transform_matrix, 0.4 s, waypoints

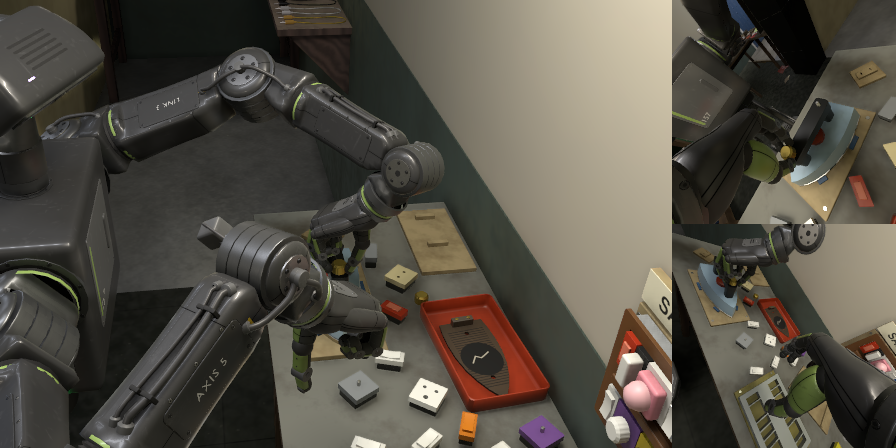R 378 -276 212, 0 0 -100, 82 57 0, 68, tips 15 5 125, 24 88 126, 6 88 126, -10 40 66, -21 39 59. L 438 17 127, 0 0 -100, 85 -53 0, 15, tips 15 -31 124, 24 -62 125, 6 -61 126, -10 -43 56, -22 -42 50. Base. Camera 271 -856 782, 15 82 -55, 99 -16 3
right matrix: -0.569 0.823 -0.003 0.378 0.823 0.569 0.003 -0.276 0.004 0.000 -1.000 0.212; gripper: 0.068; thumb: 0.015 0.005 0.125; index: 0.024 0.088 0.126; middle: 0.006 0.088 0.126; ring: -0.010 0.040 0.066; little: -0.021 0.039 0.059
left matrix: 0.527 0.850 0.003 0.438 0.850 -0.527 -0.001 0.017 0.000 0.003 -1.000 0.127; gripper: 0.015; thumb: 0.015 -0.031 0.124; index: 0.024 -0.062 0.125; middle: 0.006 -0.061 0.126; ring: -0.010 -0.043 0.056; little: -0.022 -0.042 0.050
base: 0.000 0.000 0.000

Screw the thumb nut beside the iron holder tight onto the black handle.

right matrix: -0.569 0.823 -0.002 0.378 0.823 0.569 0.004 -0.276 0.004 0.001 -1.000 0.212; gripper: 0.069; middle: 0.006 0.089 0.126
left matrix: 0.442 0.897 0.002 0.438 0.897 -0.442 0.001 0.015 0.002 0.001 -1.000 0.133; gripper: 0.001; thumb: 0.015 -0.037 0.123; index: 0.023 -0.059 0.124; middle: 0.006 -0.059 0.125; ring: -0.010 -0.042 0.056; little: -0.021 -0.041 0.051
